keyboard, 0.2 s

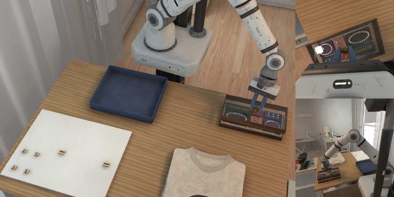R 446 1155 962, -18 94 -30, -85 0 53, 23. Base. Camera 1248, 0 75 66, 100 0 0

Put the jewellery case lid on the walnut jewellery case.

> d1 f3 w1 k1 j1 x8
